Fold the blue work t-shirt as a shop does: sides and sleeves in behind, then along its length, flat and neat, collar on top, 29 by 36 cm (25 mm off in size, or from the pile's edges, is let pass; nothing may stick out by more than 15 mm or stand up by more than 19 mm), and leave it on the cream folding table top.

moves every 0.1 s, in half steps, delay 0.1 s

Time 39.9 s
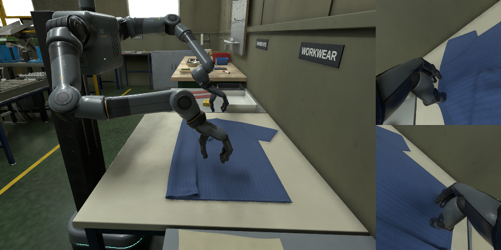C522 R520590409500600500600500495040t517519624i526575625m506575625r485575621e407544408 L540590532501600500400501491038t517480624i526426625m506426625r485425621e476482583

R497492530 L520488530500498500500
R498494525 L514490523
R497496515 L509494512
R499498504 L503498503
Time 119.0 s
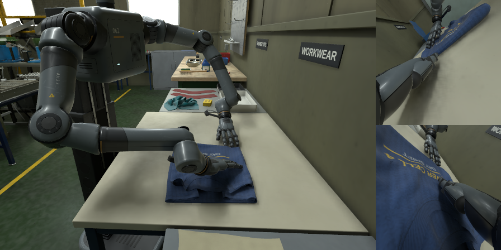C522 R523616401521597508570479569027t558603574i533642598m506652603r478645597e414549373 L542619480502596472495528596027t558397574i533360600m506346600r478356597e518503548

R501502471i500500499m500500499 Li501496494
R501500471 Li501495493
R501500471 Li501495493m500505505
R502500473i500501499 Li500497495
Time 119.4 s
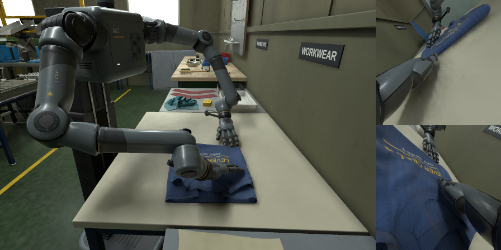C522 R524616395521597508570479569027t558603574i533642597m506652602r478645597e414547371 L542619480502596471495529596027t558397574i533360600m506346601r478356597e517503548

R502500473m500500501 Li500501500m500506505
R502502473
R502502473m500500501 Li500501500
R502500473500500500500 Li501495494m500505506
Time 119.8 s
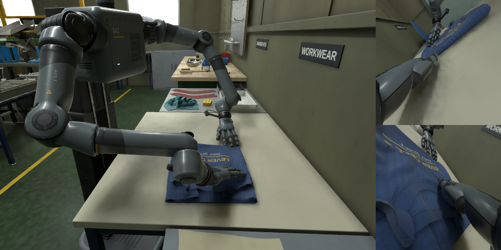C522 R524616389521597508570479568028t558603574i533643596m506653601r478644597e415546370 L542619480502596471495529596026t558397574i533362602m506347601r478356597e518503548

R501500471 Li501495493
R502500473 Li501495493
R502502473 Li500500499
R502500475
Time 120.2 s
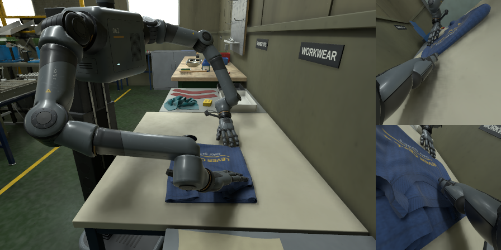C522 R524616383521597508570479569028t558603574i533643596m506653602r478644597e416545369 L542619480502596471495529596027t558397574i533359599m506347601r478356597e518503548

R502500473 Li500501500m500506506
R502500473m500500499 Li501496494
R502502473m500500499 Li501495493
R502502475 Li501495493m500505506
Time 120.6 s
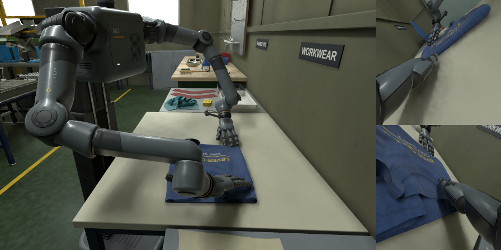C522 R524616377521597508570479569028t558603574i533643596m506653602r478644597e417544368 L542619480502596471495529596026t558397574i533362602m506347601r478356597e517503548

R502500475 Li500497495
R502500475m500500501 Li500501500
R502500473
R502500475 Li500497496
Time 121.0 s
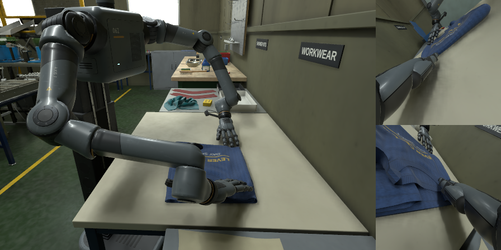C522 R524616372521597508570479569028t558603574i533643596m506653601r478644597e419543367 L542619480502596471495529596027t558397574i533360600m506347601r478356597e517503548

R502500483
R501502496 Li501495493
Li500496495
Li500497496
